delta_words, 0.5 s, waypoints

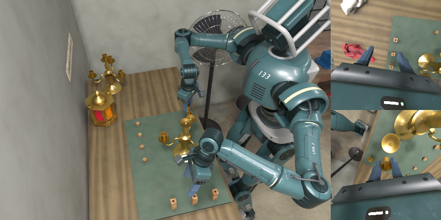R 79 878 878, 0 100 -1, -59 -1 -81, 26. L 56 807 435, -29 95 -15, -12 11 99, 66. Base. Camera 1081, -2 72 70, 100 3 0

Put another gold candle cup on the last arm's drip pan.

R right 5 up 12 near 14 ccw 36 close 10 L down 1 tipaway 0
